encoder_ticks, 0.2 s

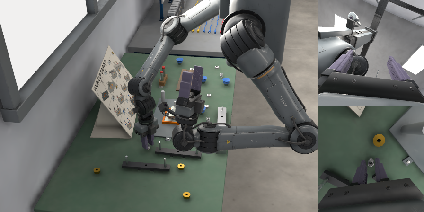R joints 58 2 -109 60 -57 -18 3, 412 -7 29, 0 0 -100, -58 -82 0, 24. L joints -42 8 16 133 6 95 24, 175 293 574, -10 -30 95, 20 93 32, 94. Torso joints 665. Base. Camera 36 1362 1191, 19 -81 -56, -98 -20 -4
2710,2074,804,2733,1402,1844,2086,24,1568,2141,2228,3556,2117,3131,2318,94,665,0,0,2048

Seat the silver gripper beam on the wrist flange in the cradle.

2755,2102,814,2823,1358,1840,2144,24,1568,2141,2228,3556,2117,3131,2318,94,665,0,0,2048
